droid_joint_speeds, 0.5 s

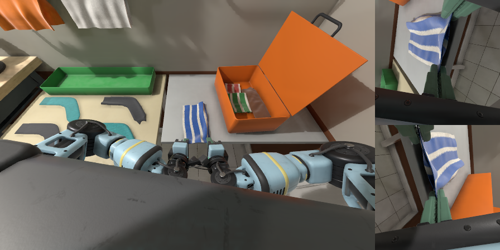R joints 88 26 -113 127 -13 -92 13, 426 -43 811, 86 20 -47, 46 9 88, 3. L joints 79 23 -104 128 -9 -104 16, 405 53 811, 83 -3 -55, -55 -10 -83, 3. Torso joints 408. Base. Head 9 57. Camera 181 11 1300, 53 9 -84, 16 -99 0

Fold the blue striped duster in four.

[0.29, 0.05, 0.52, 0.18, 1.17, 0.00, -0.30, 1.00, 0.12, 0.04, 0.53, 0.22, 0.78, -0.09, -0.18, 0.97, 0.002, 0.000, 0.000, 0.000, 0.00, 0.00]
